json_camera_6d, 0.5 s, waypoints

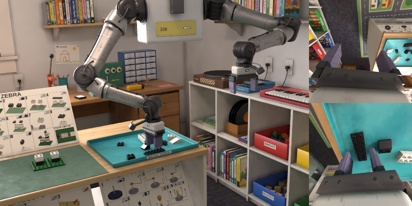R -2 177 1603, 4 97 24, -59 -17 79, 46. L 393 -61 1616, 4 97 24, -95 11 -29, 94. Base. Camera 1379, -4 -97 -24
{"right": {"position": [-0.002, 0.177, 1.603], "rotation": [-0.805, 0.172, -0.568, -0.592, -0.169, 0.788], "gripper": 0.046}, "left": {"position": [0.393, -0.061, 1.616], "rotation": [0.312, 0.213, -0.926, -0.949, 0.112, -0.294], "gripper": 0.094}, "base": [0.000, 0.000, 0.000]}

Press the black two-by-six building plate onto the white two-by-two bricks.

{"right": {"position": [-0.001, 0.205, 1.609], "rotation": [-0.805, 0.172, -0.567, -0.592, -0.169, 0.788], "gripper": 0.046}, "left": {"position": [0.394, -0.061, 1.616], "rotation": [0.311, 0.213, -0.926, -0.949, 0.112, -0.294], "gripper": 0.094}, "base": [0.000, 0.000, 0.000]}
